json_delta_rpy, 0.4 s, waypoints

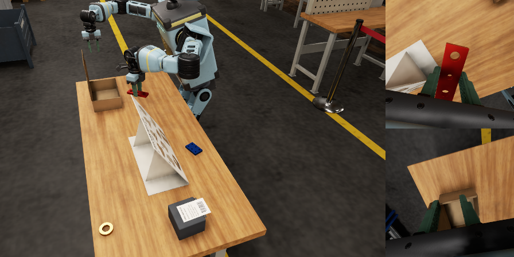R 524 -229 1042, 0 10 -100, -100 0 1, 38. L 352 332 1021, -1 0 -100, -63 -78 0, 36. Base. Camera 532 1650 1810, -28 -74 -62, -94 33 3

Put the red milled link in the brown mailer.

{"right": {"position": {"x": 0.1, "y": -0.2, "z": -0.3}, "rotation": {"roll": 0.1, "pitch": 0.0, "yaw": 0.0}}, "left": {"position": {"x": 72.7, "y": -117.4, "z": -43.3}, "rotation": {"roll": -0.1, "pitch": -0.7, "yaw": 17.8}, "grip": 0.23}}
